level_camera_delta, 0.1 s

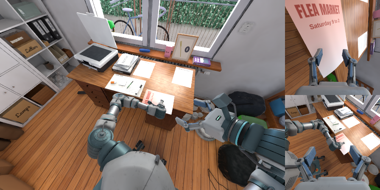R 165 333 157, -48 58 66, 75 -12 64, 96. L 152 754 419, 15 69 71, 49 -67 55, 60. Base. Camera 812, 0 83 56, 100 0 0

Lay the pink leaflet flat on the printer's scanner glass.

R500500500500500500500 L484511478509496485500 B500500500
